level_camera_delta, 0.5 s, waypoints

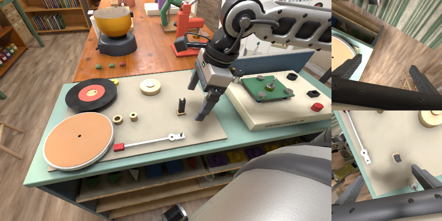R 82 289 300, -23 97 -1, -5 0 100, 110. L -375 247 49, -7 99 13, -90 0 -44, 110. Base. Head -32 48. Camera 391, 0 74 67, 100 0 0

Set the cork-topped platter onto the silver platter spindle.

R356508493497450510500 L535546571514593500500 B500500500 E501500
